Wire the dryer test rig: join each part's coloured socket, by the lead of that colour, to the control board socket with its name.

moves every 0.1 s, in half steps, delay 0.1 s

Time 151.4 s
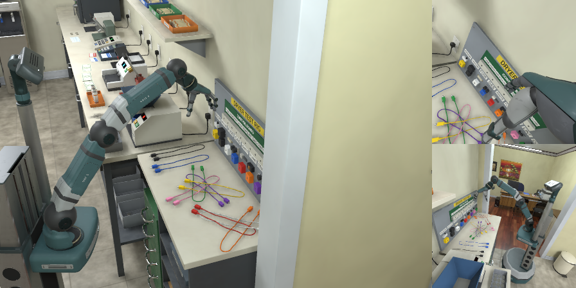C530 R483699672500600501583500556096t515488623i521606624m504606625e398692609

hold
Rm500498500
Ri498500500m500481499
Ri496500500m500456485
Ri495500500m501445462
Rm502459456
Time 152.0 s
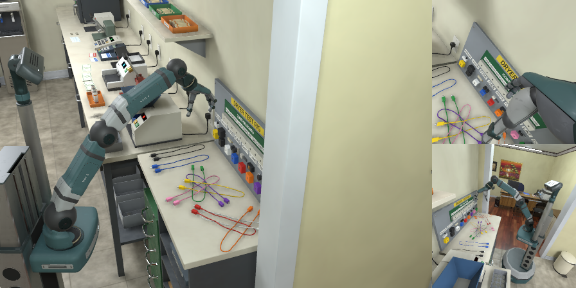C530 R483699672500600501583500556081t515488623i518606624m504561609e398692609

Ri498500500m502482469
Rm501496487
Rm500499493
Rm500500495
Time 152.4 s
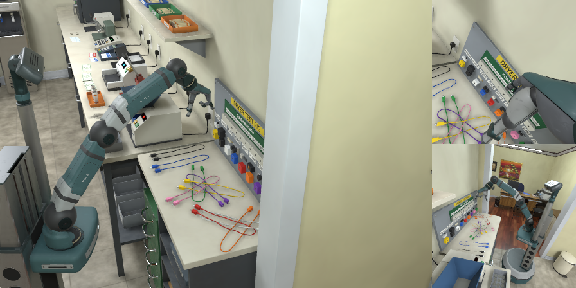C530 R483699672500600501583500556072t515488623i516605624m506544579e398692609

R500498500
R500492500e500492500
R500482500e498480498
R500472498e498470498
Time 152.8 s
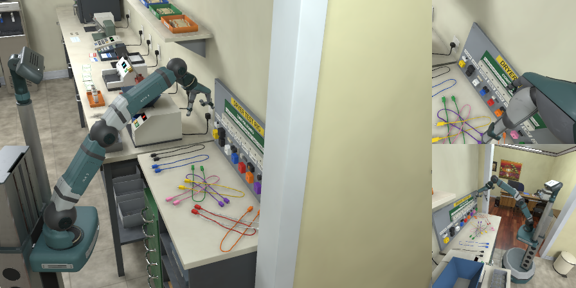C530 R483697672500600500583500556072t515488623i516605624m506544574e398692609

R500466498e500466500
R500460500e502464502
R500452500e507466505
R500448500e511468506
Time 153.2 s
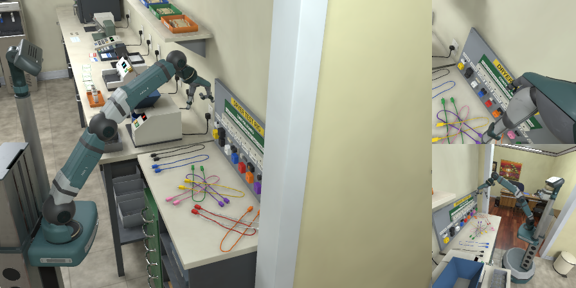C530 R483688672500600501583500556072t515488623i516605624m506544574e399683609

R500454500e505462503
R500458500e502460502
R500458500e502460502
R502460500e500458498
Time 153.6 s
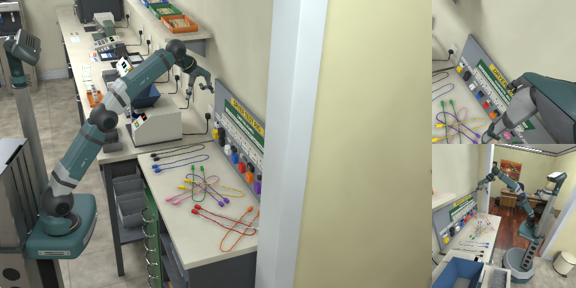C530 R483679672500600501583500556072t515488623i516605624m506544574e400677610

R500460500e498456498
R500456500e500458500
R500456500e502460502
R500458500e500458500
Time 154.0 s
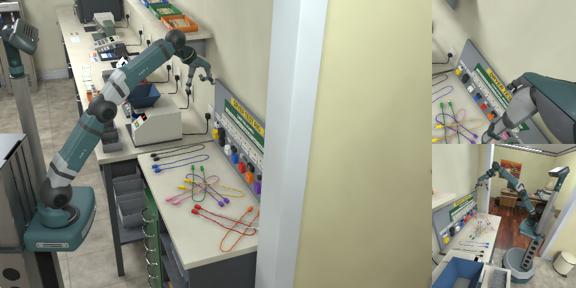C530 R483670672500600501583500556072t515488623i516605624m506544574e400668610

R500460500e498456498
R500458500e500456500
R500458500e498454498
R500456500e500456500
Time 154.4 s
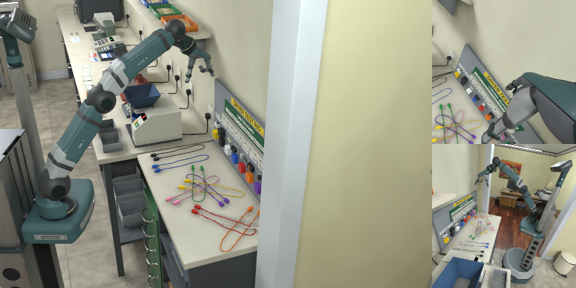C530 R483660672500600500583500556072t515488623i516605624m506544574e400657610

R500454498e502458500
R500458498e500456500
R500458500e500458500
R500458500e498456498
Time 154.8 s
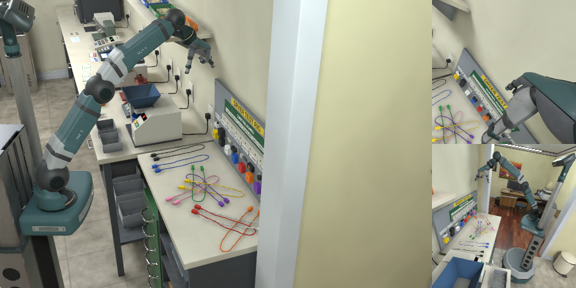C530 R483651672500600500583500556072t515488623i516605624m506544574e400647610

R500456500e500458500
R500456500e500458500
R500458500e498456498
R500460500e498456498
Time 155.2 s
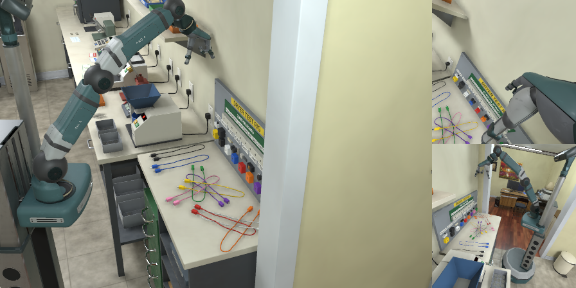C530 R483642672500600501583500556072t515488623i516605624m506544574e400638610

R500458498e500458500
R500458498e502460500
R502458500e500460500
R500458500e500456500
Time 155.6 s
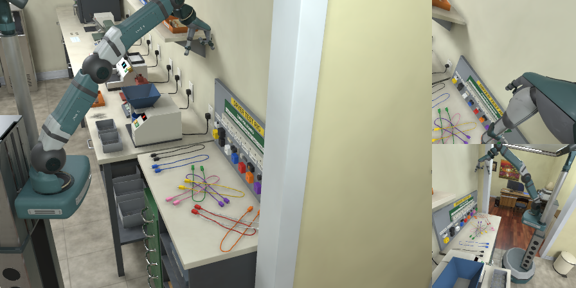C530 R483634672500600500583500556072t515488623i516605624m506544574e400631610

R500462500e495452497
R500468500e489448494
R500476500e491458493
R500484498e495476497
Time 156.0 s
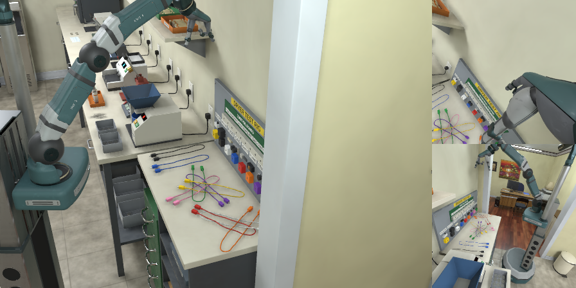C530 R483626672500600501583500556072t515488623i516605624m506544574e398619609

hold
R500498500
hold
hold
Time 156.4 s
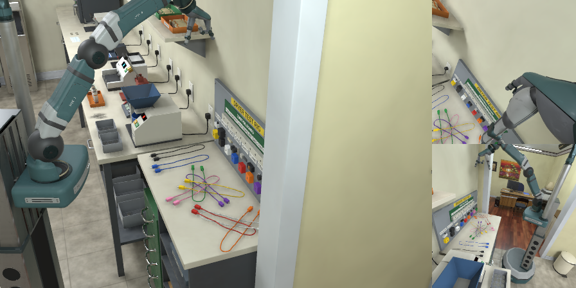C530 R483625672500600501583500556072t515488623i516605624m506544574e398618609

hold
R505504493502504502500t500511501i499489501
R514510486502508502500
R528518472505516505500t500514501i500487501
R542528457507524507500t500512500i500487500
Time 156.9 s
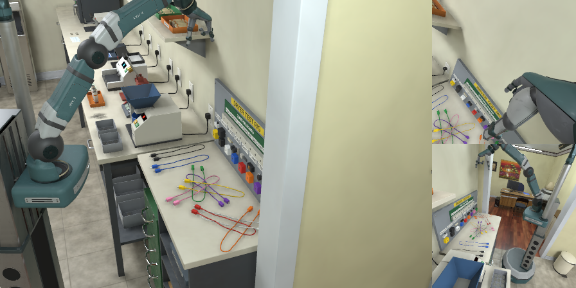C530 R485627670499600502585500553057t515498624i515595625m506544574e399618607

R557542437511534508500t500513500i500487500
R566552417514542510500t500513500i500488500
R572560398516550512500t500512500i500488500
R572566386518554511500t500510500i500488500
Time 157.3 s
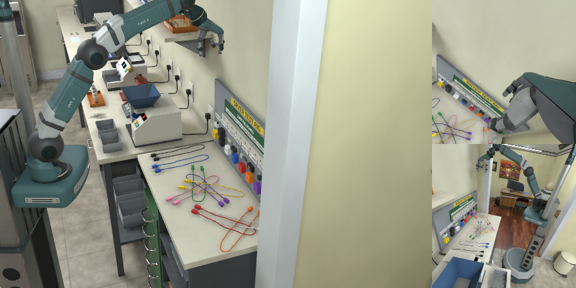C530 R497636656493599512596503528034t515513624i515579625m506544574e400617601

R565570377518554509500t500509500i500488500
R555570370518554509500t500509500i500495500
R547570368518554509500t500501500
R540572363518556509500t501512497i502486496m500500499
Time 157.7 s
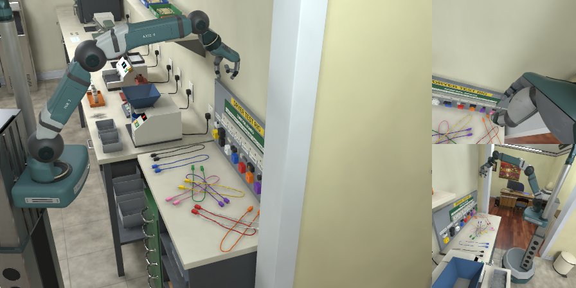C530 R510651632493596528599511489017t515524625i515568625m506544574e400615592

R530574360519556507500t500504500i500498500m500499500
R517572358519556505500t501516496i502485496m500500499
R505572358517554506500t499498501i499505502m500500501
R497574357517554506500
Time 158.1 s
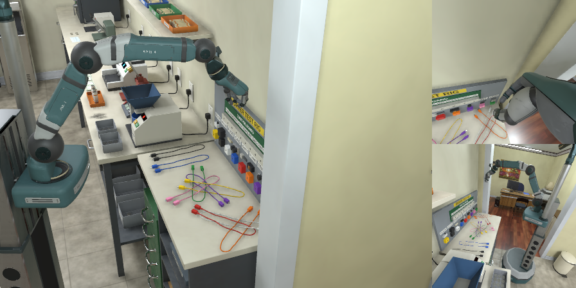C530 R515665608501591541588519456006t516531623i516561624m506543574e399613585

R487572358519556503500
R477572358519556503500t500497501
R465572362518556501500
R455572363518556501500
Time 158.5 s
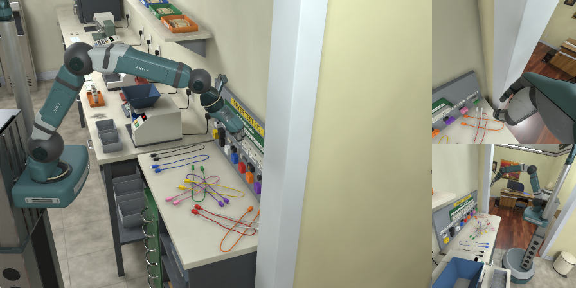C530 R513680579517585550563530428011t515528624i515565626m506544575e397612578

R444570369516554502500
R436570372516554502500
R427568379518556499500
R418566387518556497500
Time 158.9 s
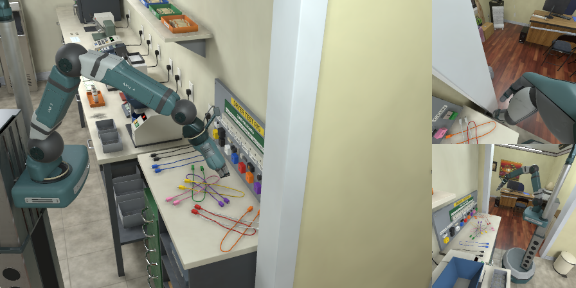C530 R503696553537578550529541414012t515528625i515565626m506544575e393610571

R409564392516556498500
R402562399516556498500
R395562408516556498500
R391560417516556498500
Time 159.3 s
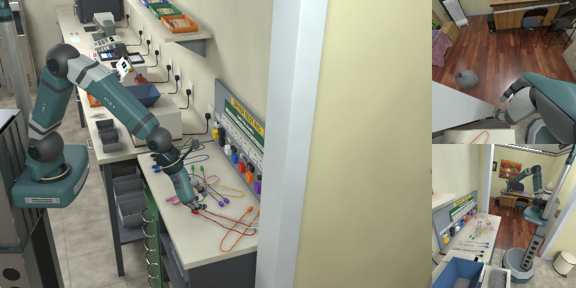C530 R483711528560570537489554416012t515528625i515565626m506544575e386609565

R384556426516556496500
R381552437516556496500
R387546450514550496500
R399540461512544496500
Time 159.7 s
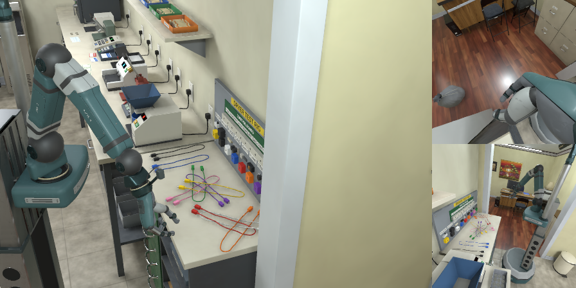C530 R460722514574565517460564434012t515528625i515565626m506544575e381607562

R419532472508536497500
R437524481506528497500
R460514488504516499500
R479506493502508500500
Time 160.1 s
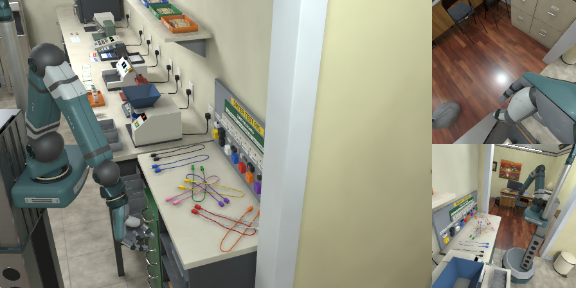C530 R444728509579562502448569449012t515528625i515565626m506544575e378607561

R489502496
R493502497500502500500
hold
hold
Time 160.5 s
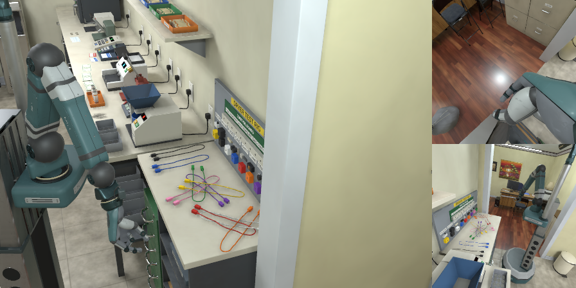C530 R442729508579561501447569451012t515528625i515565626m506544575e378607561

hold
B500500503
B499500511
B498500523
B497500535
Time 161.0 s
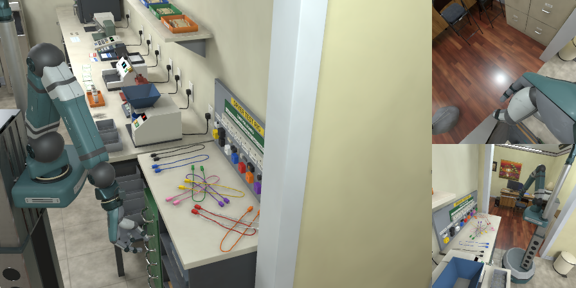C530 R443729509579561501447569450012t515528625i515565626m506544575e378607561

R500498502 B496500546
B495500556
B494500564
R500500500 B494500571
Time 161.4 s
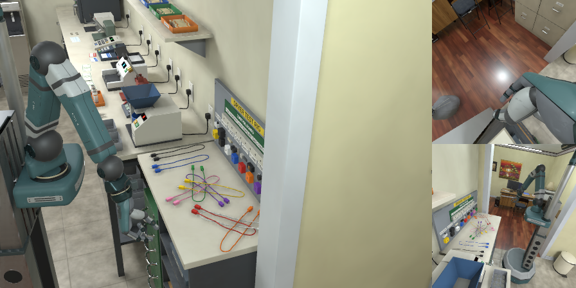C530 R451729525578561514456569443012t515528625i515565626m506544575e378607568

B494500576
R500500502 B494499578
B493499579
B493499578
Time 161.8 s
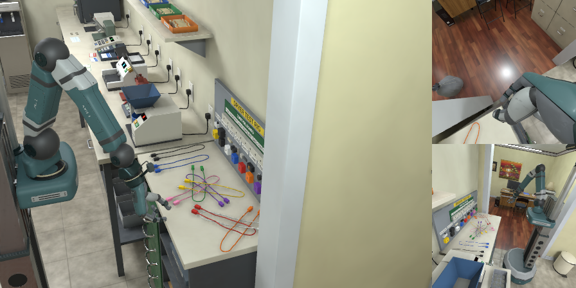C530 R458729551573561531470569434012t515528625i515565626m506544575e378607576

R500500500 B493500574
B494500570
B495500563
R500500500 B495500555
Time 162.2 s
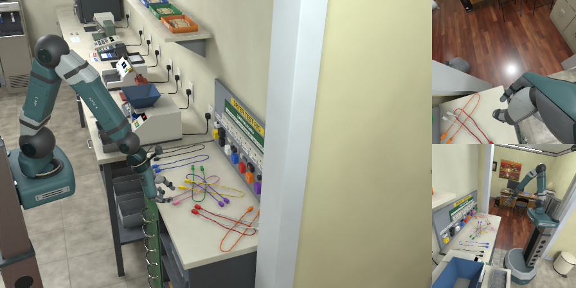C530 R459729577564561546485569429012t515528625i515565626m506544575e375607583

B496500545
R500500498 B497500534
B498500523
B499500511
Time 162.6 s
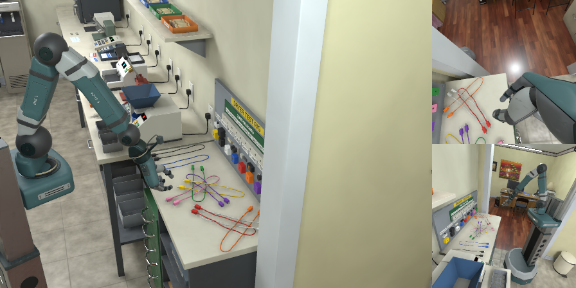C530 R457729591558561553494569428012t515528625i515565626m506544575e373607587

R500500498 B506500509
B520500520
R503500504 B535501537
R505502509 B547502551
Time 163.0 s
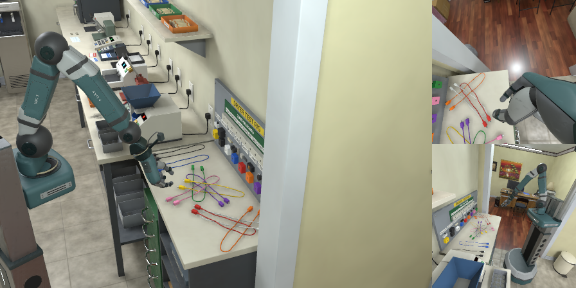C530 R459729600556561556497569428012t515528625i515565626m506544575e378607595

R503502506 B555503559
B557503561
B553503557
B545502548
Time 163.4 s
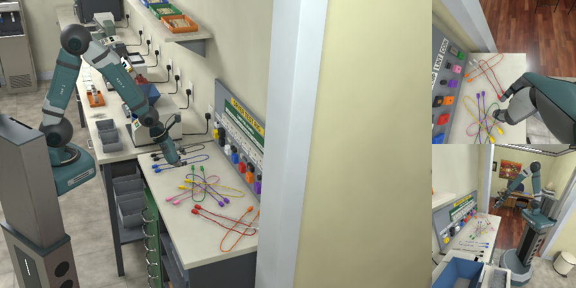C530 R468729635546561564508569428012t515528625i515565626m506544575e388607613

B532501534
R497498496 B516500517
R499498494
hold
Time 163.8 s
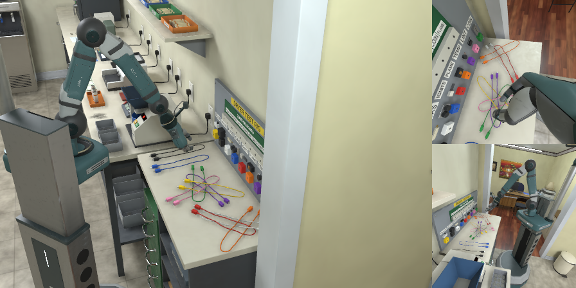C530 R472729659539562568516569429012t515528625i515565626m506544575e394607629

hold
hold
hold
hold
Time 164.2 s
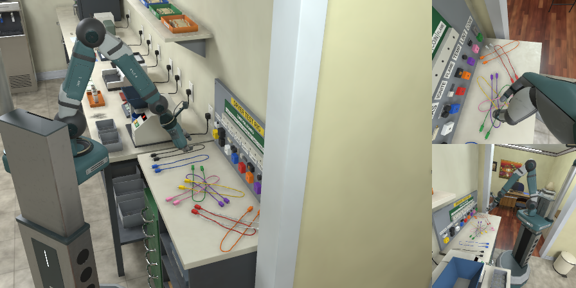C530 R472729659539562568516569429012t515528625i515565626m506544575e394607629

R499510504499498506500
R500522514496496515500
R501534522492494526500
R502546526489494532500
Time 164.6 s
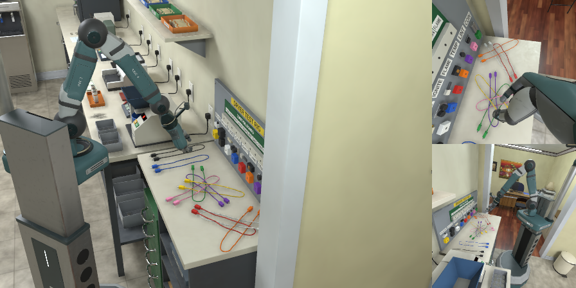C530 R471732660533566568512568428012t515528625i515565626m506544575e398609631

R501556532488492538500
R502564538484490543500
R502568540482490545500
R500570540482490545500
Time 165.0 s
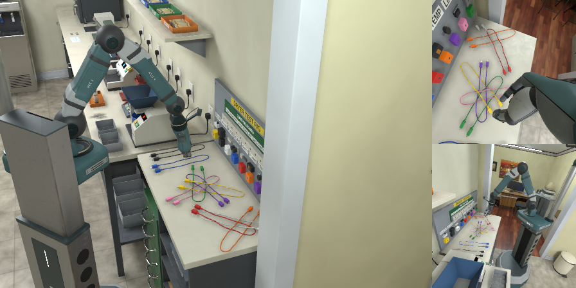C530 R471743666512577563500563422012t515528625i515565626m506544575e410616637

R500568540481490545500
R502570540481490545500
R502572540481490545500
R502572538480490543500
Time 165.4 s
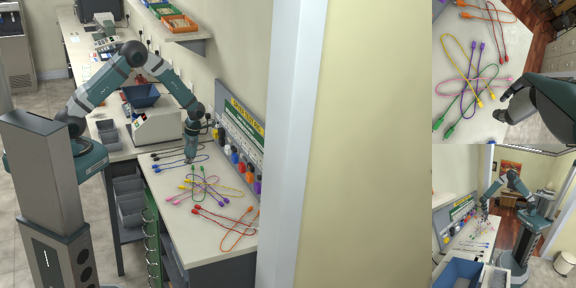C530 R470761676476584549485547413012t515528625i515565626m506544575e430640651

R501570536480490541500
R501568532483492537500
R501564522487494524500
R502556512494498513500
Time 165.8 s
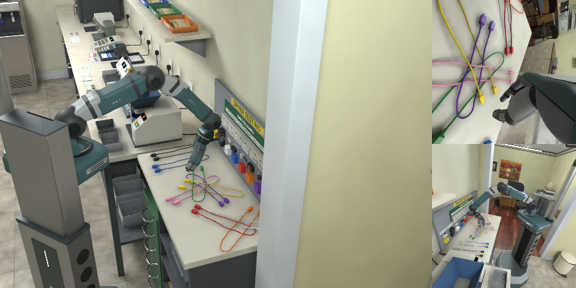C530 R468775683449578535480528406012t515528625i515565626m506544575e439668660

R500540502
R500528500500500502500
R502514500
R502506500
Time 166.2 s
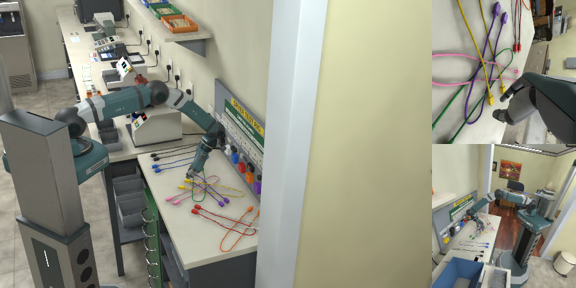C530 R468784684445577533479525405012t515528625i515565626m506544575e440676661

hold
R500502500
hold
hold
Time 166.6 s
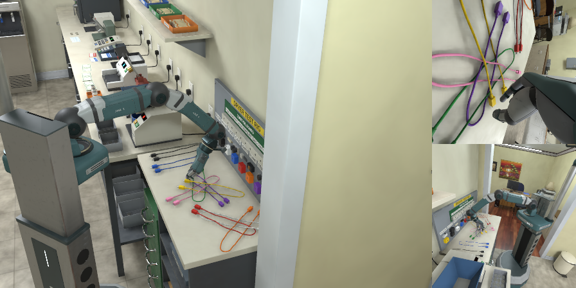C530 R468784684445577533480526406012t515528625i515565626m506544575e440677661

hold
R500502498496502503500
R500504498493506505500
R500506498489508506500
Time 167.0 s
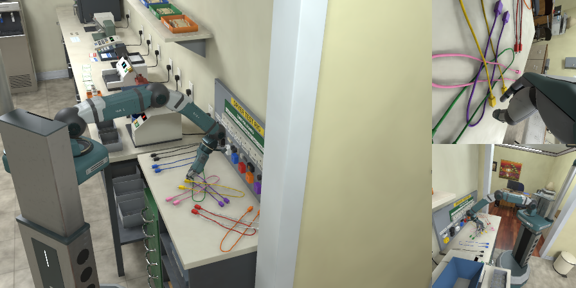C530 R468785683445577532477523405012t515528625i515565626m506544575e441679661

R500506500487508506500
R500510498485508508500
R500512498485508508500
R500512498485508508500
